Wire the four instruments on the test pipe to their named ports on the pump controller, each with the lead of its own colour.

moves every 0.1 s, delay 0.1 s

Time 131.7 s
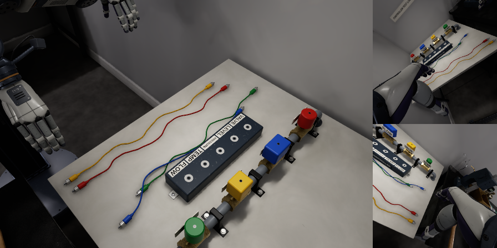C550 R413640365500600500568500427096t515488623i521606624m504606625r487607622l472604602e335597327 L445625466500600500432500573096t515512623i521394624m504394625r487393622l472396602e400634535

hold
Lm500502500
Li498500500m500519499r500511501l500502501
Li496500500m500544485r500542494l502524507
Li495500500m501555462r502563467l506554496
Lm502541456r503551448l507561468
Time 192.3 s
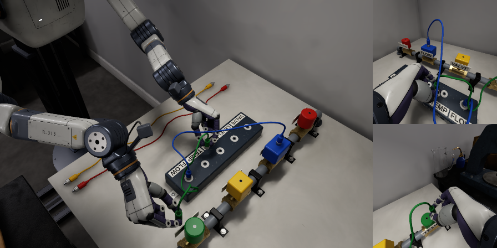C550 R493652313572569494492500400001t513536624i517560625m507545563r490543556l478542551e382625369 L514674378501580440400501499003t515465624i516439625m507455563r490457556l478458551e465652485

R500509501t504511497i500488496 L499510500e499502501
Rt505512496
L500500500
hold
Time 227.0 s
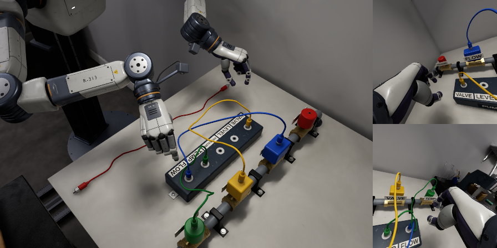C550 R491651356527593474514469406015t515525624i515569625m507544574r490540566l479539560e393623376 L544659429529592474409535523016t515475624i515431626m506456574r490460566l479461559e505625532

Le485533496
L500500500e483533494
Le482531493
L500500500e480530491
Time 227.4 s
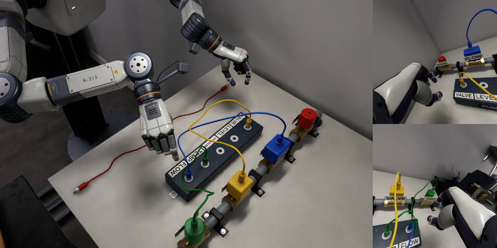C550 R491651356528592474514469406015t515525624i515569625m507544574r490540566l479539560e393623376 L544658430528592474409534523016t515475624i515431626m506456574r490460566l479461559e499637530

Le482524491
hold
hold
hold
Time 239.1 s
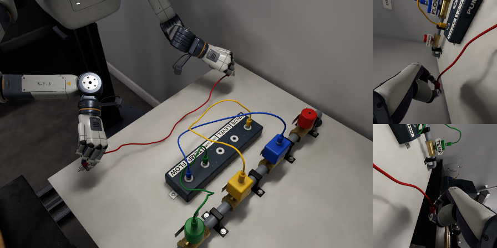C550 R428676363456575450561484423003t515533624i516559626m507545563r490543556l478542551e354625394 L542677463556575535431518570004t516466624i516441626m506455562r489457556l478458551e487677539

R517501500500496500500 L503500514500496500500 B500507482
R515500500500496500500 L503500513500496500500 B500506484
R513500500500497500500 L502500511500497500500 B500505486
R511500499500497500500 L502500510500497500500 B500504487
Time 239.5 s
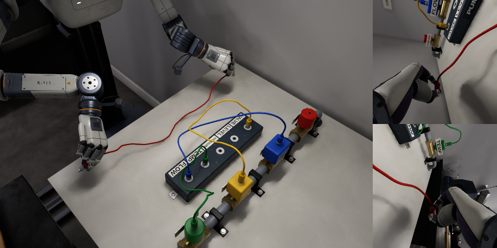C550 R429676363456575450561484423003t515533624i516559626m507545563r490543556l478542551e353626398 L542677463556575535431518570004t516466624i516441626m506455562r489457556l478458551e490677539

R510500499500497500500 L502500508 B499504489
R508500499 L502500507500498500500 B499504491
R507499501 L501500506 B500503493
R505500500500499500500 L501500504500499501500 B500502495
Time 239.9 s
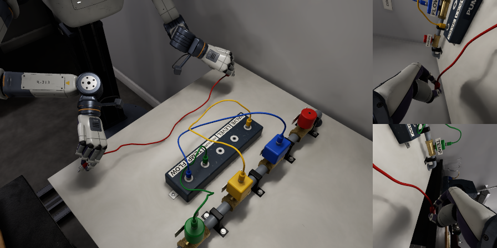C550 R428676363456575450561484423003t515533624i516559626m507545563r490543556l478542551e353626401 L541677463557575535432518571004t516466624i516441626m506455562r489457556l478458551e491677539

R503501499 L501500502500499500500 B500501497
hold
hold
hold
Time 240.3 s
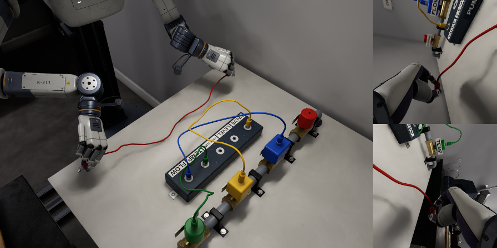C550 R428676363456575450561484423003t515533624i516559626m507545563r490543556l478542551e353627401 L541677463556575535431518570004t516466624i516441626m506455562r489457556l478458551e492678539

hold
R505493503500501496500 L502494500497499501500
R511485506501501492500 L504486500493497502500
R516476508501503487500 L506477499488496503500
R518470509502504484500 L508472497485496504500
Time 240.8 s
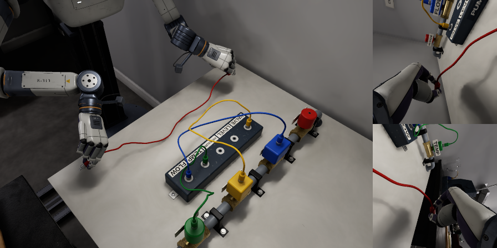C550 R430674364460577451560481422003t515533624i516559626m507545563r490543556l478542551e353626401 L542675463555577533430520568004t516466624i516441626m506455562r489457556l478458551e492677538

R520466510502505482500 L509468495483496504500
R521466510502505481500 L510467494483495504500
R525470508503505481500e512497498 L512470493483494504500
R528474507504505481500e515498498 L514472490482494504500
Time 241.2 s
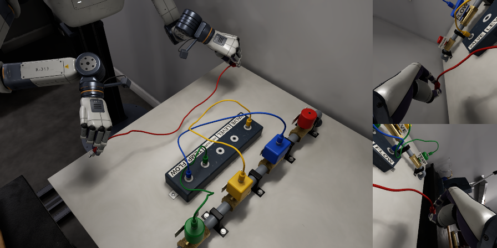C550 R439662368476586454549470418003t515533624i516559626m507545563r490543556l478542551e355626401 L545664461549585519425530559004t516466624i516441626m506455562r489457556l478458551e492676533

R533478505506505481500e519499498 L518476487483494505500
R537482504507505481500 L521479483483495507500e513488481
R541486502507505482500 L524483480484495508500e519484484
R544490502507505483500 L527486478484494508500e518483483
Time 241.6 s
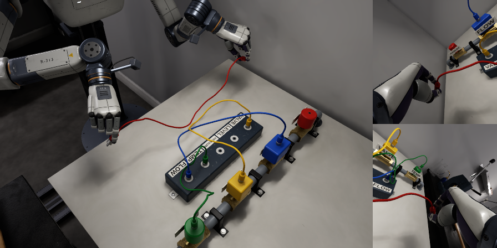C550 R452653370497592462534465413003t515533624i516559626m507545563r490543556l478542551e362625400 L551654455541591501418536544004t516466624i516441626m506455562r489457556l478458551e494673525

R546494501508505483500 L530490475485494509500e519481483
R548496500509505483500t501515495 L532492472485494510500t502484495i503517494e518480481
R549497499509505482500t501517494i503483493 L534494472485494511500t502481493i503520492e513479478
R549497499509505482500t501514495i502486494 L533495471485494511500t502479492i503523490e513478480
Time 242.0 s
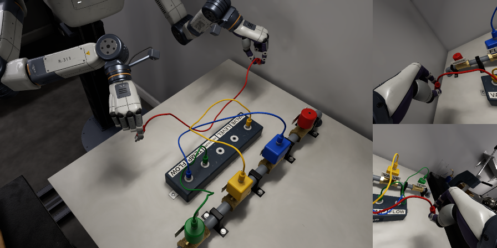C550 R471650371517594472520469407003t515533624i516559626m507545563r490543556l478542551e376628401 L563649444529594485410533530003t516466624i517441626m506455562r489457556l478458551e502665518

R548498500509505483500t502517494i503483493 L533495471485494510500t503476491i504525489e516476483
R549500501509505483500t503520493i504481492 L534495471485494510500t504473489i504528487e515475482
R549505504510505483500t503523492i504478491 L534496471485494510500t506471487i503530485e513474480
R548512507510505483500t504525490i504476489 L533496470485494511500i506529486e515471483
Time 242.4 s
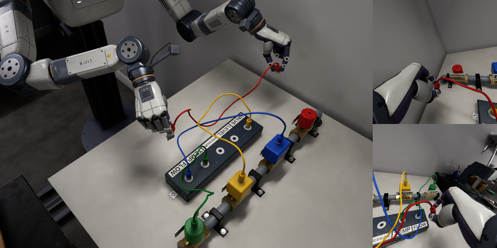C550 R491649371537591482507478403003t514534624i517559625m507545563r490543556l478542551e390630405 L575647432517593468404523516003t513466624i516442626m506455562r489457556l478458551e508656510

R544522512510505485500t504527489i502473487 L534496471485493511500t507471488e515468483
R538530516509505488500 L535496472485493510500
R531537520508505491500t506527489 L535499472485494510500
R525541521507504493500t505524490i503476489 L532503473486495509500
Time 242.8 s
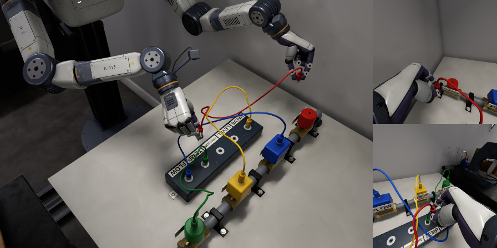C550 R510656375554584490497491400002t514534624i517558625m507545563r490543556l478542551e403635413 L588646420506587451401510504003t514466624i516442626m506455562r489457556l478458551e513644502

R518541518506503495500t504516495i501484494 L523515483491496506500
R513537513504502497500t502512496i500486495 L512526493
R506529507 L504527499499499500500
R502520503 L501520500t504478492i504522491
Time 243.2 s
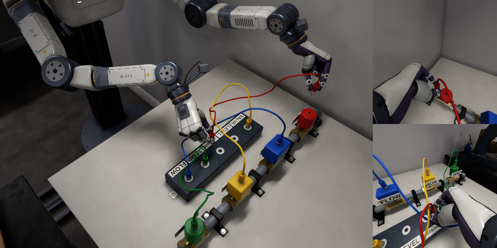C550 R518672382559580495492500400003t514534624i516559625m507545563r490543556l478542551e409642421 L597650412501580440400500499003t515466624i516442626m506455562r489457556l478458551e515634497

R500511500 L500510500t504486495i503514495
Re499499499 Lt504485495i502514495
hold
R499499500
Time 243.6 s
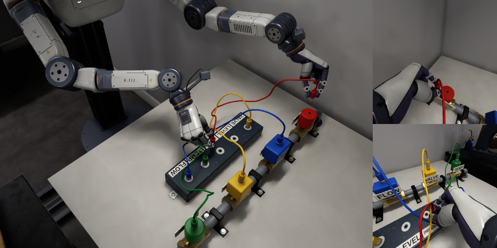C550 R519678383560580495492500400003t514534624i516559625m507545563r490543556l478542551e410644423 L598655412502580440400500498004t516467624i517442626m506455562r489457556l478458551e514636498

hold
hold
hold
hold
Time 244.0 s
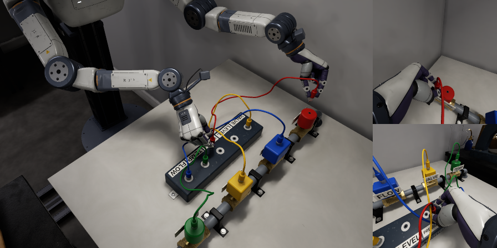C550 R519677383560580495491500400003t514534624i516559625m507545563r490543556l478542551e410644422 L598655412502580440400501498004t516467624i516441626m506455562r489457556l478458551e514636498

R500500500 L500500500500500501500
hold
hold
R505501499501500500500 L498500493501500497500t501485496
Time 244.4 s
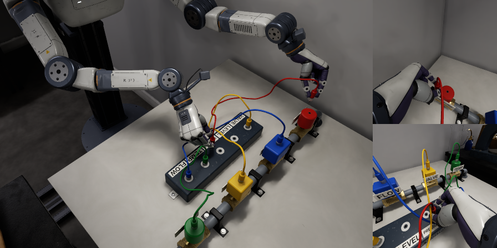C550 R519677383560580495492500400003t514534624i516559625m507545563r490543556l478542551e410643422 L598656412501580440400500498004t516467624i516441626m506455562r489457556l478458551e515635498

R510502499 L497501486502500495500
R515503499 L495502480502500494500
R515504498501500500500 L496502481502500494500
R512505499 L497503484502500495500
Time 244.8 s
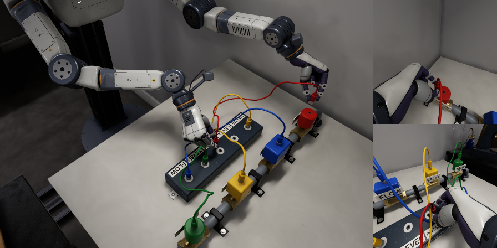C550 R522678382560580495492501400003t514534624i516559625m507545563r490543556l478542551e413642424 L597656407505581442400505498004t516467625i516441626m506455562r489457556l478458551e513633495

R508504500e510491502 L498503489501500496500
R504504500e505492499 L499505495
R502504499e502494498 L500505498500500499500
R500505500e501497498 L500505500
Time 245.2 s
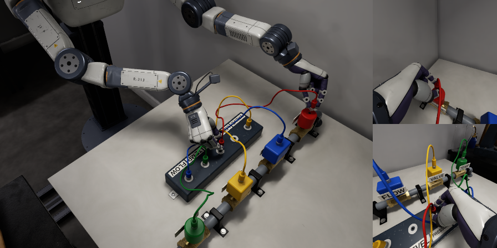C550 R526680382560580496492501400003t514534624i516559625m507545563r490543556l478542551e417639425 L596657403509581443401510498004t515467625i516441626m506455562r489457556l478458551e512631493

R500505500e500496497 L500504500
R500504500e500496498 L500504500
R500505500e501497499 L500505500
R500505499t502515496i503485495
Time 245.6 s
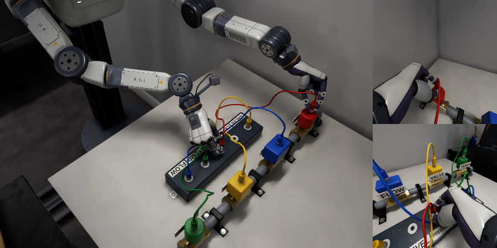C550 R526681382560580496492501400003t514534624i516559625m507545563r490543556l478542551e418637425 L596659403510581443401511498004t516467625i516441626m506455562r489457556l478458551e512631492

Rt502517494i503482493
Rt503520493i504479492 Lt501482494i503518494
Rt503523491i504477490 Lt502479492i504521492
Rt503526490i504474489 Lt502476491i505523490
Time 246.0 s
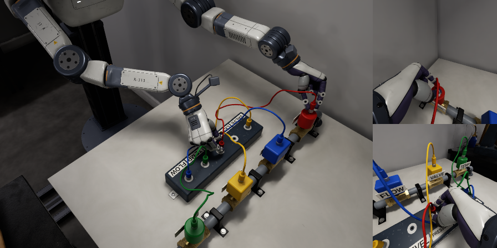C550 R526682382560580496492501400003t515534624i517558625m507545563r490543556l478542551e418637424 L596659403510581443401511498004t516467625i516441626m506455562r489457556l478458551e512631493

Rt503528488i502472486 Lt502474489i504526488
Lt502472488i505529486
Lt502471487i506530486
Rt503528488
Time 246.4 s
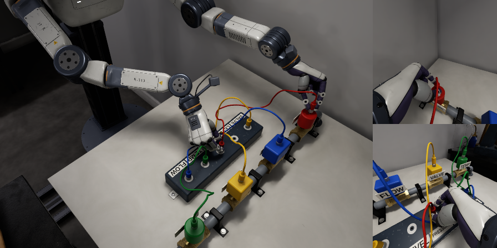C550 R526682382560580496492501400002t515534624i517558626m507545563r490543556l478542551e418637424 L596659403510581443401511498003t516466624i516442626m506455562r489457556l478458551e512631493

hold
hold
R501504500 L501504500
R501506500e501498499 L501506499
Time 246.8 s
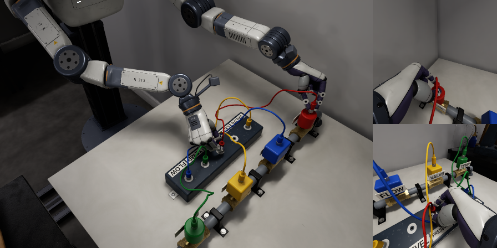C550 R526682382560580496492501400002t515534624i517558626m507545563r490543556l478542551e418637424 L596659403510581443401511498002t516465624i516441626m506455562r489457556l478458551e512631493

R501507500e501496499 L501507499
R501509499e501496499 L501508499
R501510499e502497500 L501509499
R501510499e502498500 L501510499
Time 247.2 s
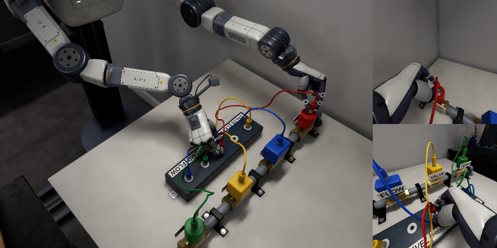C550 R526682382560580496492501400002t515534624i517558626m507545563r490543556l478542551e418635424 L596660403510581442401511498002t516465624i516441626m506455562r489457556l478458551e512631492

R500510499
hold
hold
hold
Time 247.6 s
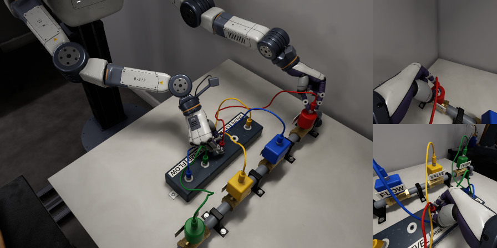C550 R526683382561579496492501400002t515534624i517558626m507545563r490543556l478542551e418634423 L595660403510581442401512498002t517465624i516441626m506455562r489457556l478458551e512631492

R501511498502500500500t504535483i505465480 L502511499t503465483i508538479
R500512498t505537482i506463479 L502513499502500501500t502464481i508539477
R500513498503500499500t505537481i506463478 L502514499t503463481
R500514498503500499500 L502516498i508540477
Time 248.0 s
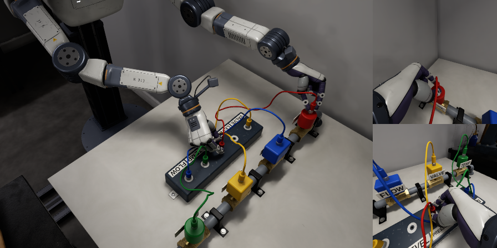C550 R526683382562579497492502400002t515535624i517558626m507545563r490543556l478542551e418635423 L596660403510581442401512499002t517465624i516441626m506455562r489457556l478458551e512631492

R500515498502501499500 L502517498502500502500
R500516499502501500500 L502518499
R501514499 L502520499
R501515499 L502522500
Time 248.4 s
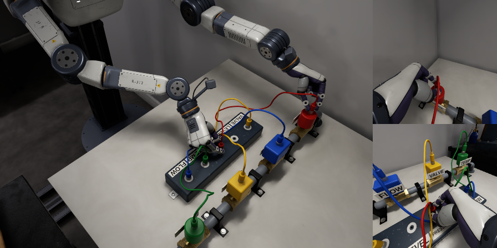C550 R526684382564577498492504400001t516535624i517558626m507545563r490543556l478542551e417636423 L596660402510581442401512499002t517465624i516441626m506455562r489457556l478458551e512629492

R501516499 L501523499
R501517498 L501524499
R501517498 L502520499
hold
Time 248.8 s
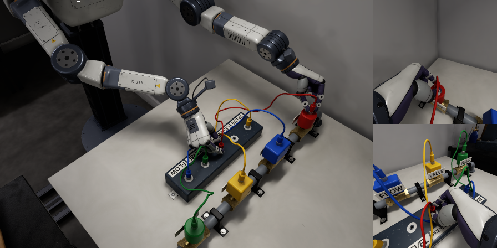C550 R526684382564577498492504400001t516535624i517558626m507545563r490543556l478542551e417636423 L595662403510581442401512499001t518464624i516441626m506455562r489457556l478458551e512629492

hold
R501510499t504535483i506465481 L501512499t502466483i507538479
R501504499t503533484i505467482 L500505499t502468485i507536481
R501500499t503532485i505468483 L500501500t501470486i506535482
R500498500t503531486i505469484 L499498500i506534483
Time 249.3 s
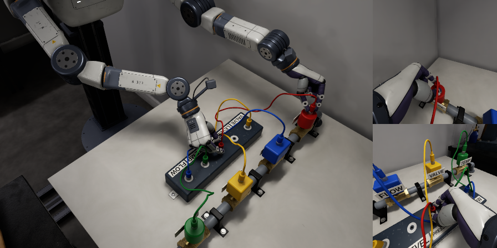C550 R526684382563577498492504400002t515535624i517558626m507545563r490543556l478542551e416636423 L596661403510582443401511499002t517465624i516441626m506455562r489457556l478458551e512630492

R500498500t504530487i505469485 L499498500t502471487i506533483
Ri505470485 Li506533484
Rt504523491i504477490 Lt501475489i505530486
Rt502516495i502484494m500500499 Lt502473488i506531485
Rt503515496i503485495 Lt502472487i506532484
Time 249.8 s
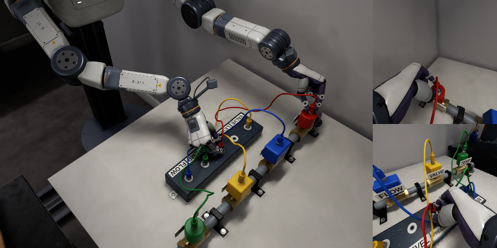C550 R526683382563578498491505401003t514533624i516558626m507545562r490543556l478542551e416636422 L596661402509582444401510499002t517465624i515441626m506455562r489457556l478458551e512631492

Lt502472488
hold
Rt503517495i502483494m500500501
Rt503521492i503479491
R500502501t503524491i503476490 L499501501
R500504501t503520493i501480492 L499503501t502479492i504524490
Rt503513496i497488495m500499502r500499502l500499501 Lt500493498i501509498
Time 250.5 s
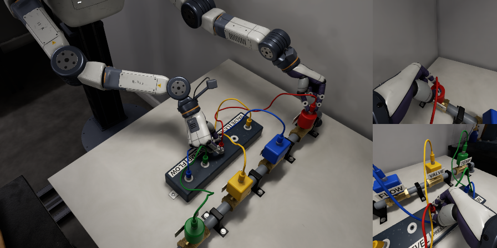C550 R526683382563578499491505401001t513535624i522556626m507545563r490543556l478542551e416636422 L596661402509582444401510499002t516465624i516441626m506455562r489457556l478458551e512631492

Rt503500499i498499498m499499506r500499504l500499503 L500503500t500501500i499499500
Rt504491500i499510499m499499509r500497507l501497506 Lt499503500i498497500
Rt503490500i498511499m499500509r500498508l501498507 Lt499505500i499496499
Rt502490501i498510500m500498504r500499505 L500501500t498511500i499490498m500501505r500502504l501502503
